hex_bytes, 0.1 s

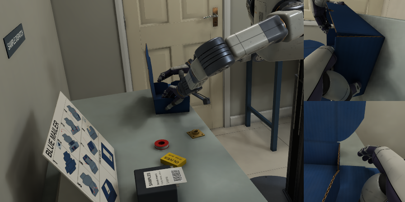R 49 605 1629, -40 77 -49, -91 -29 28, 96, tips 15 -26 115, 21 118 117, 4 117 119, -12 117 115, -28 114 95. L 19 609 1358, -65 74 13, -17 3 -99, 5, tips 12 -39 123, 21 -60 125, 4 -58 125, -12 -58 122, -28 -61 109. Base. Camera 1440, -3 39 92, 100 9 0

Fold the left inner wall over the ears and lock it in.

7DB80A7997A27DB80A0008008008008007C881A8007BF8108007C48167FE7D8817800800800800800800E2780281A8018007E18027FF7E28028007E18028007E5800800800800
